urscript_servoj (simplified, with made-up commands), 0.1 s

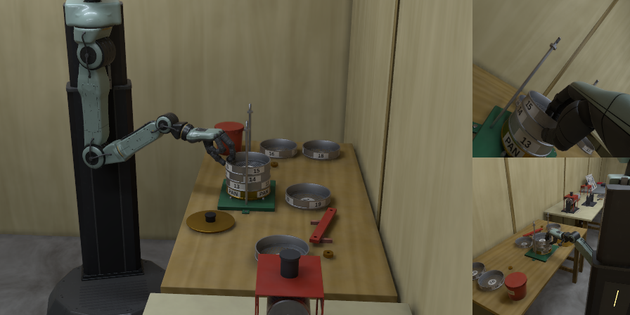R joints -61 -9 133 -6 -52 5, 327 449 141, 32 48 -82, 46 68 58, 21, tips 20 36 148, 30 76 150, 8 76 150, -13 48 79. Torso joints 588. Base. Camera 2535 28 985, -92 19 -35, 20 98 0
servoj([-1.0655, -0.1558, 2.3193, -0.0977, -0.9043, 0.0928])
rq_move(209)
set_thumb([0.020, 0.036, 0.148])
set_index([0.030, 0.076, 0.150])
set_middle([0.008, 0.076, 0.150])
set_ring([-0.013, 0.048, 0.079])
set_torso([0.588])
set_base([0.000, 0.000, 0.0000])

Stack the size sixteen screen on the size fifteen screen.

servoj([-1.0655, -0.1477, 2.3312, -0.0962, -0.9243, 0.0905])
rq_move(208)
set_index([0.030, 0.076, 0.149])
set_base([0.000, 0.000, -0.0001])
